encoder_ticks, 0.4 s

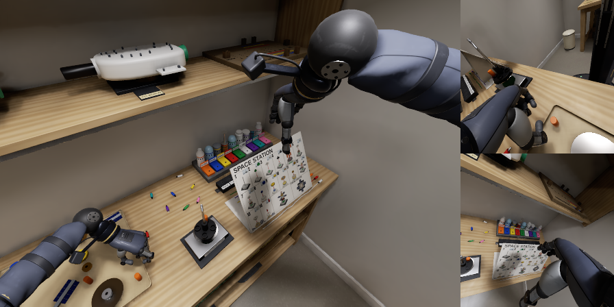R joints 106 42 -76 117 -104 97 -108, 492 -129 528, 0 0 -100, 100 0 0, 96, tips 15 -12 123, 21 106 124, 4 106 125, -13 107 122, -28 104 102. L joints 16 48 -31 82 90 -81 -76, 390 297 75, -24 -1 -97, -6 100 0, 16, tips 17 -25 107, 17 -69 108, 6 -43 74, -10 -40 66, -21 -39 59. Torso joints 875. Base. Head -2 41. Camera 135 -3 775, 76 -3 -65, -3 -100 0
3250,2527,1187,3380,863,3149,821,96,15,-12,123,21,106,124,4,106,125,-13,107,122,-28,104,102,2230,2592,1699,2982,3075,1132,1184,16,17,-25,107,17,-69,108,6,-43,74,-10,-40,66,-21,-39,59,875,0,0,2048,2026,2511

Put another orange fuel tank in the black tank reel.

3250,2527,1187,3380,863,3149,821,96,15,-12,123,21,106,124,4,106,125,-13,107,122,-28,104,102,2197,2611,1709,2992,3086,1144,1166,17,17,-25,107,17,-69,108,6,-44,73,-10,-40,66,-21,-40,59,875,0,0,2048,2026,2511
